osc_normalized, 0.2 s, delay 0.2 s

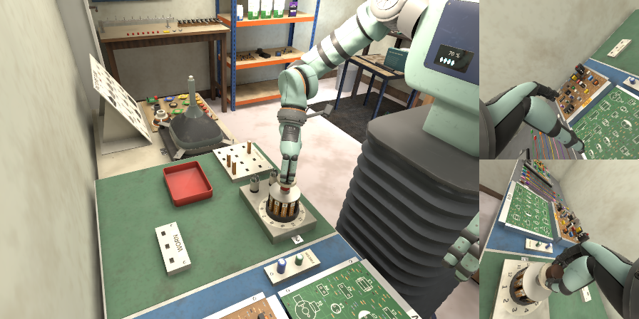R 389 -109 149, 0 0 -100, 65 76 0, 22, tips 13 21 104, 20 55 105, 5 56 105. L 397 244 317, 0 0 -100, -100 0 0, 81, tips 13 10 103, 18 -89 104, 3 -90 105. Base. Camera 715 301 562, -36 -72 -59, -90 43 2

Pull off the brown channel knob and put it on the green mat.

[0.000, 0.002, 0.027, 0.000, 0.000, 0.000, 0.83, 0.000, 0.000, 0.000, 0.000, 0.000, 0.000, 0.000, 0.000, 0.000, 0.000, 0.000, 0.000, 0.000, 0.000, 0.000, -1.00, 0.000, 0.000, 0.000, 0.000, 0.000, 0.000, 0.000, 0.000, 0.000, 0.000, 0.000, 0.000]
